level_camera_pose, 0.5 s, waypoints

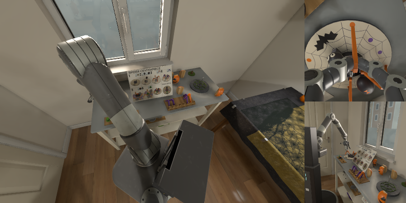R -419 702 553, -2 98 20, -92 -10 39, 1, tips 0 -13 175, 30 99 175, 0 11 177, -30 103 173. Base. Head -63 53. Camera 828, 0 80 60, 100 0 0
R395675388498598520408490539001t500500500i500500500m500500500r500500500 B500500500 E500500

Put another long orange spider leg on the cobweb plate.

R395677388497598521408489539000t500522488m500465479r500506496
